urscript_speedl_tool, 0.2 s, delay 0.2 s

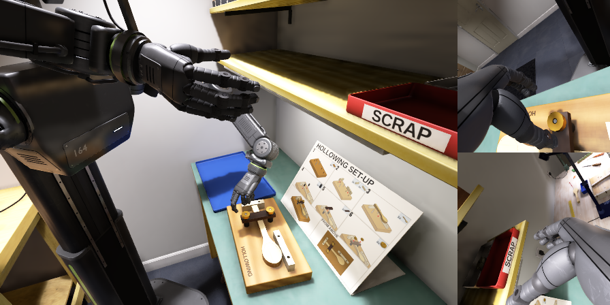R 4 58 309, 92 16 35, 29 30 -91, 81, tips 13 -10 103, 18 89 104, 3 90 105, -11 90 102, -24 88 86. L 6 554 614, -1 100 -3, 78 3 63, 67, tips 13 0 105, 20 -80 106, 5 -79 106, -9 -34 55, -18 -33 49. Base. Camera 703, -4 49 87, 100 8 0

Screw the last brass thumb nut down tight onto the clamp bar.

speedl(in_tool([0.000, 0.000, 0.000, 0.00, 0.00, 0.00]), a=5) # right
rq_move(0) # right
set_thumb([0.000, 0.000, 0.000]) # right
set_index([0.000, 0.000, 0.000]) # right
set_middle([0.000, 0.000, 0.000]) # right
set_ring([0.000, 0.000, 0.000]) # right
set_little([0.000, 0.000, 0.000]) # right
speedl(in_tool([0.105, -0.162, -0.085, 0.31, 0.05, -0.02]), a=5) # left
rq_move(0) # left
set_thumb([0.000, 0.000, 0.000]) # left
set_index([0.000, -0.007, -0.001]) # left
set_middle([0.000, 0.000, 0.000]) # left
set_ring([0.000, 0.000, 0.000]) # left
set_little([0.000, 0.000, 0.000]) # left
set_base([0.000, 0.000, 0.00])
